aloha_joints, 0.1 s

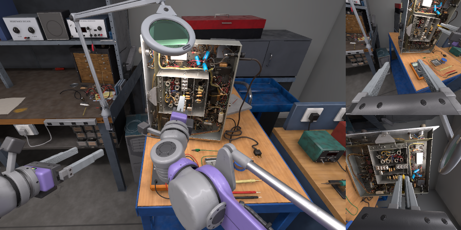R joints -30 -11 89 75 -40 23, 527 -42 1240, 99 -17 0, -3 -17 99, 7. L joints 35 -32 80 75 59 107, 379 222 1176, 85 -37 -37, -31 -93 21, 80. Torso joints 242. Camera 47 -2 1533, 81 -2 -58, -3 -100 0
[0.618, -0.559, 1.393, 1.308, 1.022, 1.875, 1.00, -0.518, -0.190, 1.549, 1.317, -0.704, 0.394, 0.08, 0.242]

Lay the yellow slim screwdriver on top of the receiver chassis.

[0.618, -0.559, 1.393, 1.308, 1.022, 1.875, 1.00, -0.518, -0.191, 1.549, 1.318, -0.704, 0.394, 0.00, 0.242]
